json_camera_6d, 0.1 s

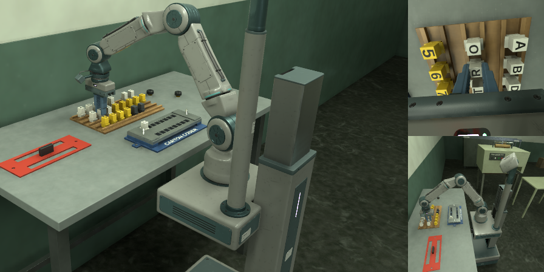R -387 -95 1720, -7 90 43, -81 -31 50, 19. Base. Camera 723, 7 -90 -43
{"arm": {"position": [-0.387, -0.095, 1.720], "rotation": [-0.582, 0.313, -0.750, -0.810, -0.307, 0.500], "gripper": 0.019}, "base": [0.000, 0.000, 0.000]}

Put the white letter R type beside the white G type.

{"arm": {"position": [-0.386, -0.106, 1.715], "rotation": [-0.582, 0.313, -0.750, -0.810, -0.307, 0.500], "gripper": 0.009}, "base": [0.000, 0.000, 0.001]}
